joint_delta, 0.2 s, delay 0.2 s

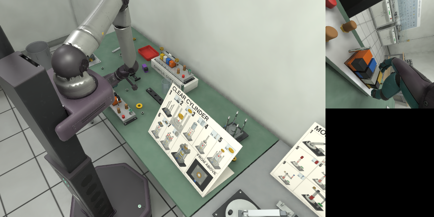R joints -17 78 -3 98 -115 -54 -46, 326 216 60, 12 55 -83, -97 25 2, 62, tips 14 8 124, 24 84 125, 6 84 125, -10 41 58, -22 40 52. Torso joints 901. Base. Camera -258 -631 1009, 52 40 -75, 61 -79 0

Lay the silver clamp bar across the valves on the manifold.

R495377493586474479538501t501501500i500502500m500502500r500500505l500499505 B500500500
